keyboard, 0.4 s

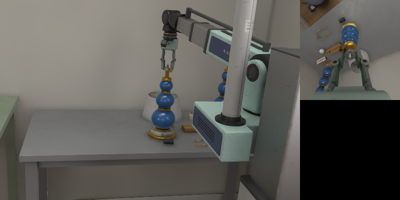R 107 339 1712, 0 100 0, -96 0 29, 31. Base. Camera 1412, 2 29 96, 100 -7 0

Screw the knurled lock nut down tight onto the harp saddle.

> e48 x31
